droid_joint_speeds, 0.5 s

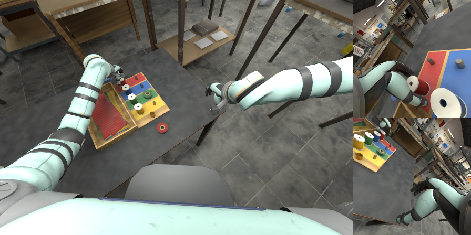R joints 92 65 -93 135 62 -76 110, 427 -115 161, 0 0 -100, 95 32 0, 65, tips 13 0 105, 18 78 106, 4 78 106. L joints 36 31 -5 82 44 -84 44, 614 331 54, 0 0 -100, -99 -14 0, 67, tips 13 0 105, 18 -79 105, 4 -79 105. Torso joints 220. Base. Camera 142 4 582, 44 3 -90, 5 -100 -1

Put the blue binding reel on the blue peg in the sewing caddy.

[0.00, 0.00, 0.00, 0.00, 0.00, 0.00, 0.00, 0.19, 0.000, 0.000, 0.000, 0.000, 0.000, 0.000, 0.000, 0.000, 0.000, 0.07, 0.04, 0.08, 0.12, 0.15, -0.27, 0.08, 0.17, 0.000, 0.000, 0.000, 0.000, 0.000, 0.000, 0.000, 0.000, 0.000, 0.000, 0.000, 0.000, 0.000]
